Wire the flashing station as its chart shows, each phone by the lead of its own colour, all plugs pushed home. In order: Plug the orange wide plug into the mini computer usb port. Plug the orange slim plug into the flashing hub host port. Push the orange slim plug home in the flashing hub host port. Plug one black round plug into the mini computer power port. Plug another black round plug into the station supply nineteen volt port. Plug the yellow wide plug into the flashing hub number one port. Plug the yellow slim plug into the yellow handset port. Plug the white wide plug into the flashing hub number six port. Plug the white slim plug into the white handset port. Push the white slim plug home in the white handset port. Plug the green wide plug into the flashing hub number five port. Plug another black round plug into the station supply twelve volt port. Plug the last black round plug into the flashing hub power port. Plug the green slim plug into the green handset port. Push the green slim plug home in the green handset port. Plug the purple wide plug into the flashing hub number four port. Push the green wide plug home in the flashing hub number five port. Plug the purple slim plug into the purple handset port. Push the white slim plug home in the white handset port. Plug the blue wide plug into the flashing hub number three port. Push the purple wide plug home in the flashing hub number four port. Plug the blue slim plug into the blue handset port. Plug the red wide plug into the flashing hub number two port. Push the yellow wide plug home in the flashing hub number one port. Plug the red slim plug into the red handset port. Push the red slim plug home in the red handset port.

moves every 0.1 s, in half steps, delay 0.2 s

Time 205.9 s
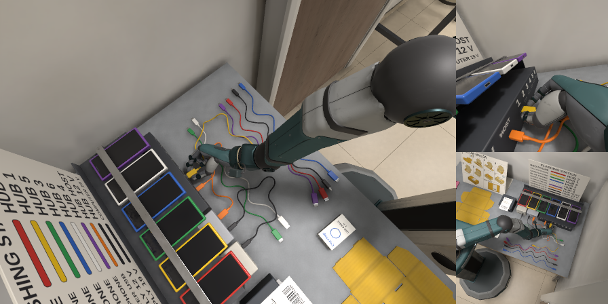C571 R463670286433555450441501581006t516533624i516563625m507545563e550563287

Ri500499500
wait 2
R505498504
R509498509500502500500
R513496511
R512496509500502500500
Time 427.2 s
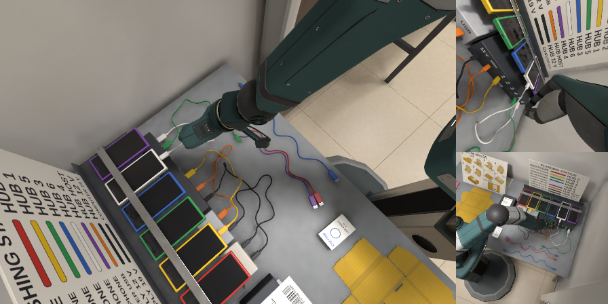C571 R468637306475587543413500451000t515543623i517554625m506544568e552515297

Rt501510496i501488495m500501500 B540500500
Rt503522490i504477489m500500497 B529500500
Rt504529485i506472484 B517500500
Rt503521490i505479489m500500497
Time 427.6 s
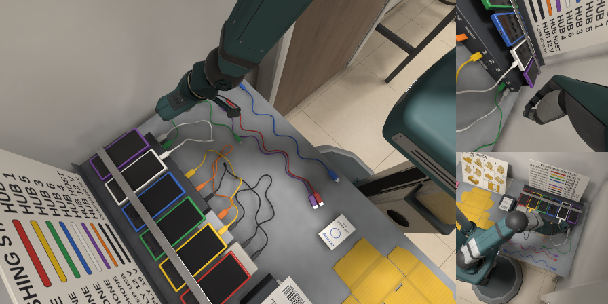C571 R456637321475587543413500451000t515540624i517554626m506544574e539515313

Rt502512494i503488494m500500497
R502498499t502503498i502496498m500500497
Rt502498500i501501501m500500497
Rt501498500m500500497
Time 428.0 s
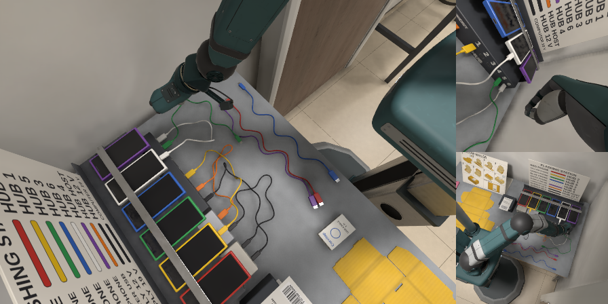C571 R452637325475587543413500451000t513543622i517551625m506544570e536515316

Rm500500497
Rt500501499i500498499m500500499
Rt502513495i502486494m500500501
Rt503524489i504477487m500500501
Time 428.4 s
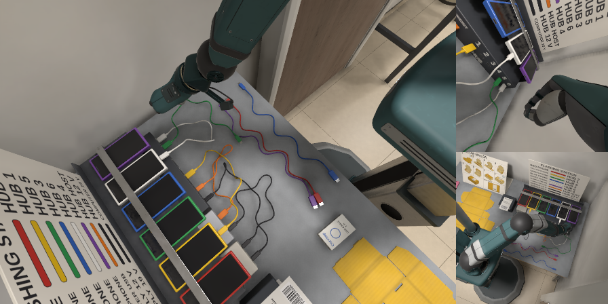C571 R452637325475587544413500451000t514541622i518553626m506544566e536515316

Rt503522490m500500497
R502500499t502512495i501488494m500500497
R539500492t504503498i502496498
R592502481500498500500t503495501i500504502m500500497
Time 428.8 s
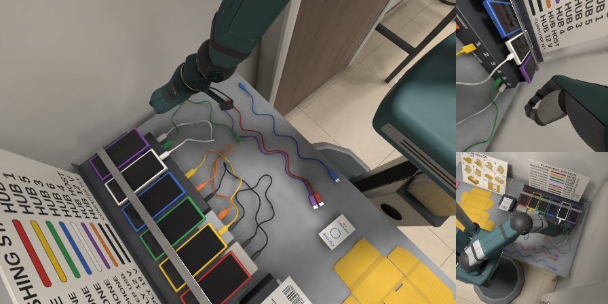C571 R452637325475587544413500451000t511544621i517550624m506544566e536515316

R632500482m500501499
R640502494m500500501
R637512509500504500500t502499500m500500504
R631526519499506498500t501506498i501493497
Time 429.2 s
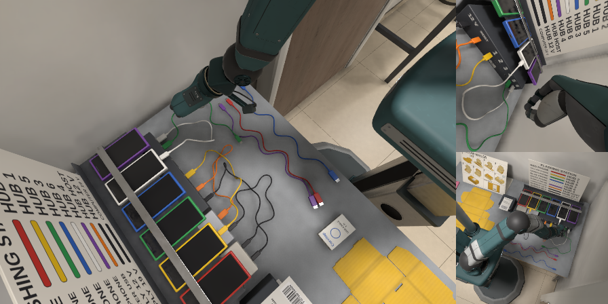C571 R468637322474586543414499450000t513542621i519553626m506544563e540509315

R600560507501502497500t502510497i502489495m500500501
R556598485501496497500t501509498i501491496m500500498
R520626466500492500500t501503500i499497499m500500497
R504632457500490500500t500499501i498501501m500501498
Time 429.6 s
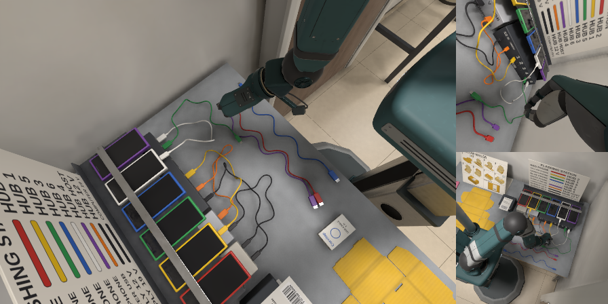C571 R493643324475586544412499452000t514542621i519551625m506544566e541508317

R501596465500490500500t501498501m500500501
R502544483m500500503
Rt501500500i500498499m500499504
R501500497t501505498i501494497
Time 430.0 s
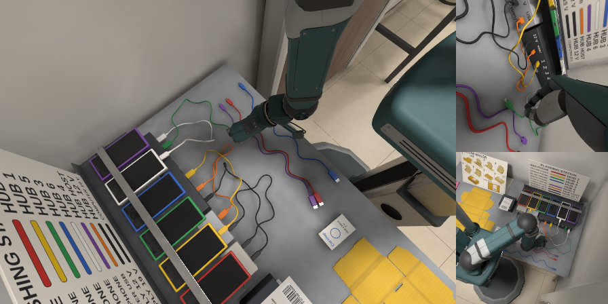C571 R496666317474587542415500447000t514542622i518553626m506545563e528531313

Rt501508497i501492496m500500499
Rt501503499i500497499m500500497
Rt501500500i499500500m500501498
Rt501499500m500500501
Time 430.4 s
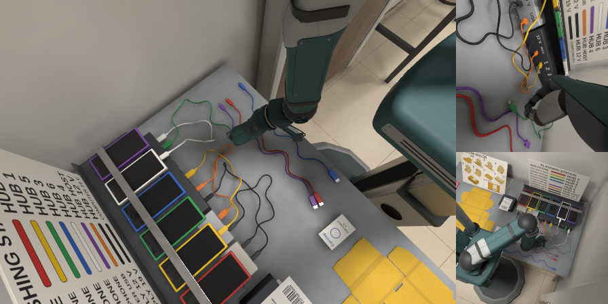C571 R496668316473586542416500446000t514542622i519552625m506544567e527533313

hold
Ri500499500m500500502
hold
R502508499t501503499i501496499m500500501
R504520495t501507498i501492497m500500499
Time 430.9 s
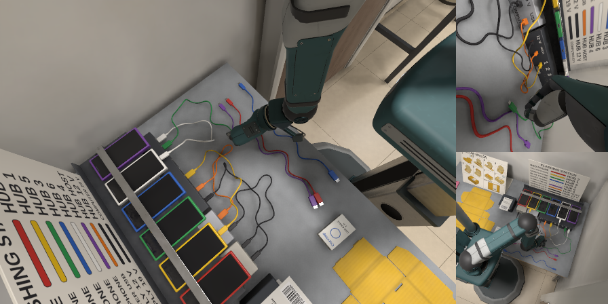C571 R496668316473586542416500446000t514541622i518553625m506544567e527533313

R506526494i501493497m500500497
R504526495500498500500t501501501i500499500
R503520496i500501500m500500499
R502516499t501500500m500500502
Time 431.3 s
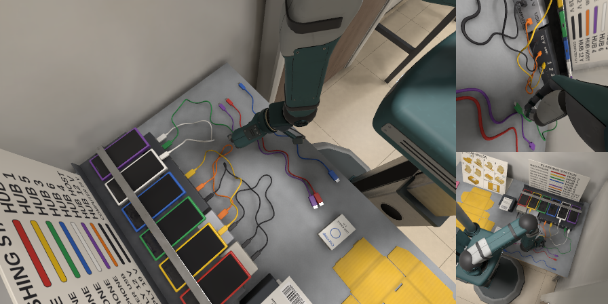C571 R497672315473587542416500446000t514542622i518551625m506544565e526536312

R504510495i500499500
R507506492500498500500t501501499i500497499m500500503
R510504485500496500500t501506499i500493498m500500501
R514504481500494500500t502509498i501490496m500500498
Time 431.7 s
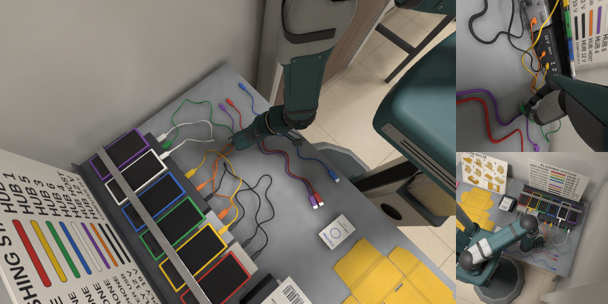C571 R497675315472587542417500445000t514542622i518553626m506544566e525540312

R516504480500494500500
R518502479499494498500m500500497
R515502478499494498500m500501498
R514500479500494500500i500492497m500501498
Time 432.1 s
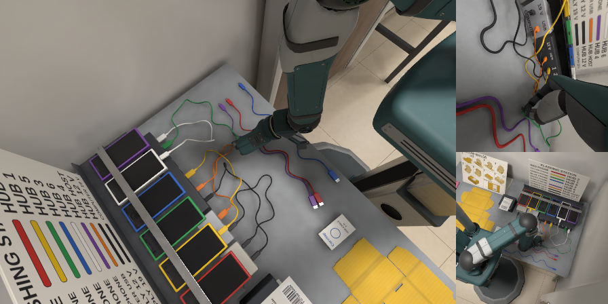C571 R500675311470586541419500442000t513542623i519551625m506544565e525540309

R508490486
R504478495t503509498i500490496
R497464504i500490496
R491454509500502500500
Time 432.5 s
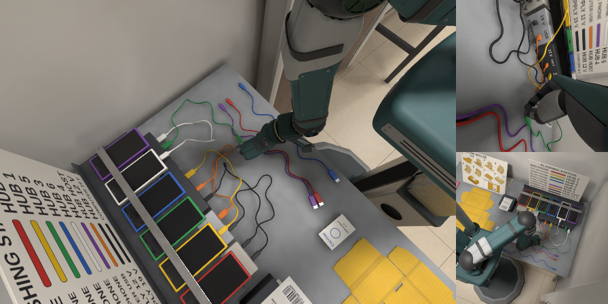C571 R502675308469586540420500439000t513543623i518552625m506545563e525540306

R493462508
hold
R499496503t503504499i501495499m500500498
Rt503501499i501498499m500499501
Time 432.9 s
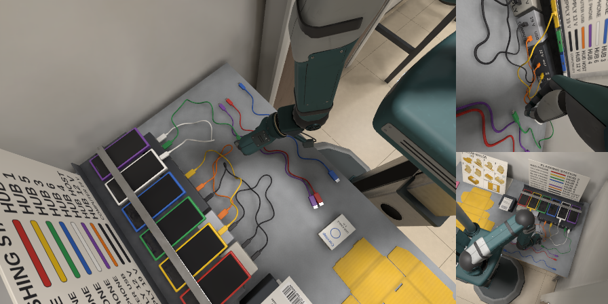C571 R501667309470586540420500440000t513543624i517552625m506545563e528532307

Rt502501499m500499503
Rm500499504
Rm500500504
hold
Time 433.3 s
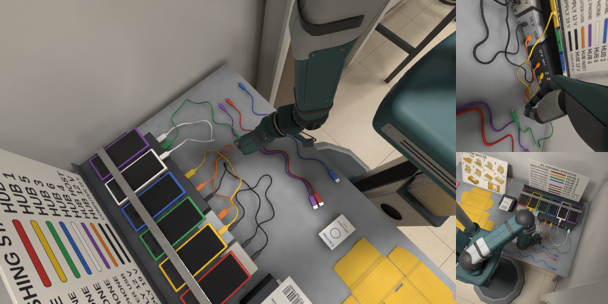C571 R501666309470586540420500440000t513542623i517553625m506544564e528531307

Rm500500502
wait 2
R497506506496506497500t502499500i500499500m500500501
R492516514493512495500t501493501i499506501m500499503
R490524519490516494500t501487501i498511501m500500505
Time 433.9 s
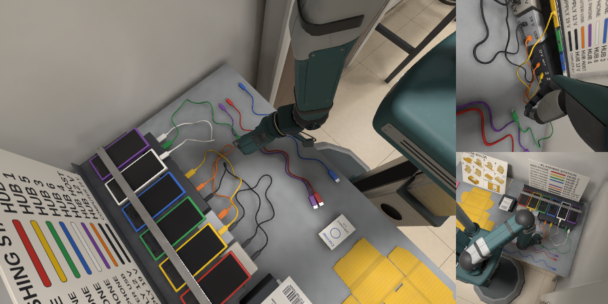C571 R501666309470586540420500440000t513542623i517553625m506544568e528531307

R490524519490516494500t501488500i499512500m500500505
R493516516493512495500i499508500m500500502
Rt500497500m500500502
R501502502i499501500
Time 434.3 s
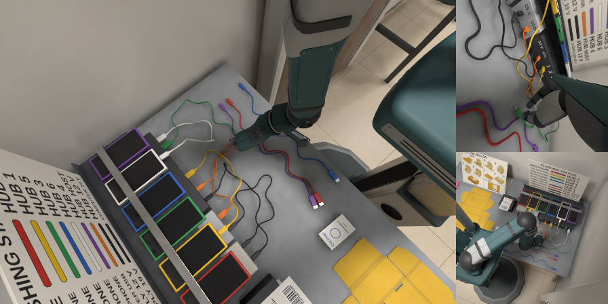C571 R499671312477590538414500448006t514532624i516561626m506544572e527534310

R500500500500500500500
R500500500
hold
hold
R500504500t501501500
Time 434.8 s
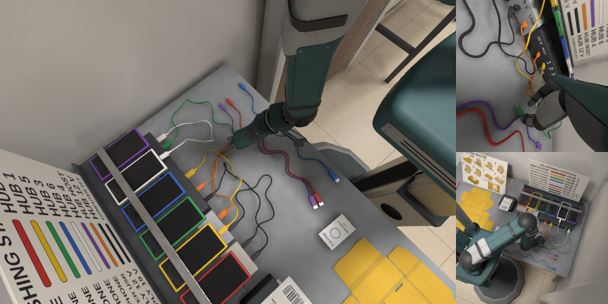C571 R499672313479591537413500451010t514529624i515565626m506544574e527534311

R500512500
R500518500
R500518500
R500516500
R502516499
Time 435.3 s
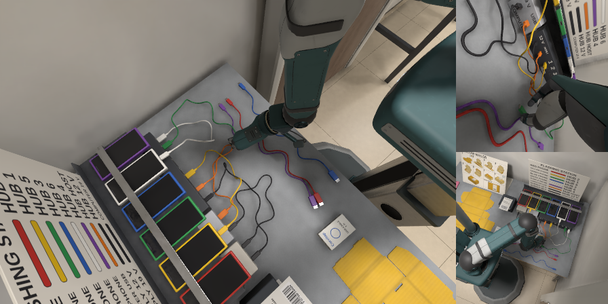C571 R499674313479591537413500451010t515530624i515565626m506544574e526536311

R502512499
R500506500
Ri500499500
Rt500501501i500496500
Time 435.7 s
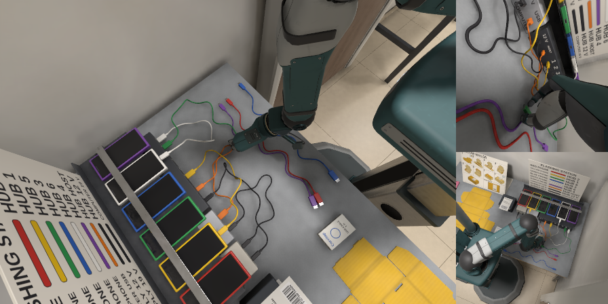C571 R499677313479591537413500451009t515530624i515565626m506544574e525539311

Rt500504501i501494500
Rt500504500i501493500
Rt500506499i501492499
Rt500507499i501492499
Ri501492499
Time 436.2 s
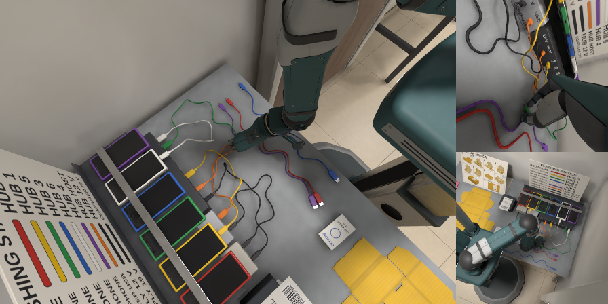C571 R499676313479591537413500451007t515531625i515562626m506544574e525539311

Rt500501500i501495499
Rt501504498i502492497m500500499
Rt501507497i502489496m500500497
hold
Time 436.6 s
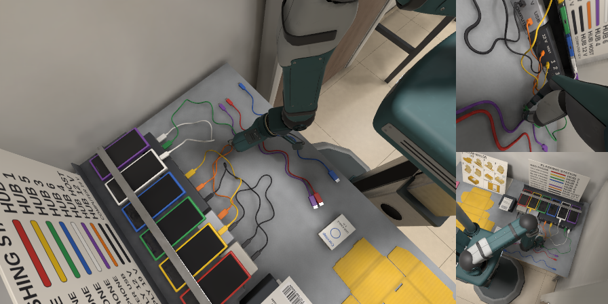C571 R498676313478590537413499451002t515535625i515559627m506544574e525539311

Rt501507498i502488496m500500497
Rm500500497
Rm500500497
Ri502489497m500500497
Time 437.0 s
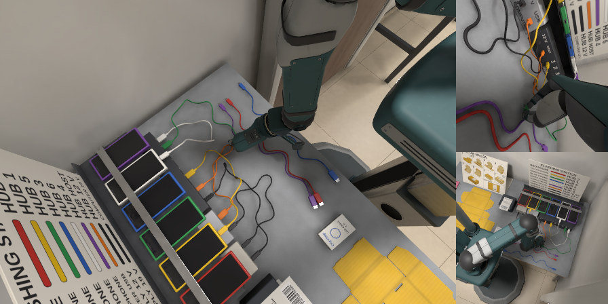C571 R498676313478590537413499451001t515536624i516559626m506544571e525540311

R506504499
R511500494501498497500m500500497
R516500487501496497500
R517500481500494500500
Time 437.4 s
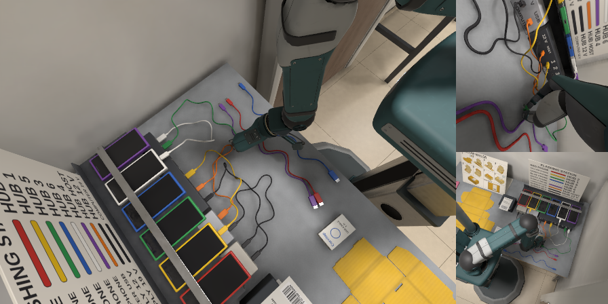C571 R499676313478591537413499450001t515535624i516559626m507544568e525539311

R517500477500494500500t500507498i501491497m500500497
R517500477500494500500t500505499i501493498
R515502478500494500500t500504499i501495498m500500499
R514506483500496500500i501495499m500500502
